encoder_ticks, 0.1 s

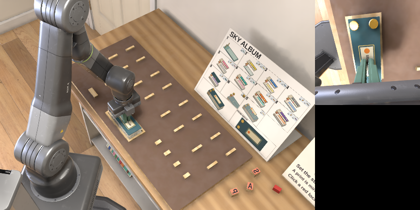R joints 22 36 118 0 26 114, 340 -181 61, 0 0 -100, 70 -72 0, 4. Torso joints 473. Base. Camera -429 -420 1208, 59 9 -80, 15 -99 0
2293,2460,3387,2047,2345,3351,4,473,0,0,2048

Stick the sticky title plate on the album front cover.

2293,2462,3387,2047,2343,3351,7,472,0,0,2048
